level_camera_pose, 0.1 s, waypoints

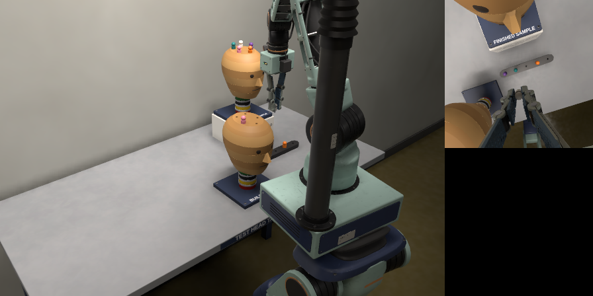R 166 625 1358, 0 100 1, 82 -1 57, 13. Base. Camera 851, -1 50 86, 100 1 0
R542656590500600501582499557013 B500500500

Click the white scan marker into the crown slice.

R537651586499600500582501557000 B500499500
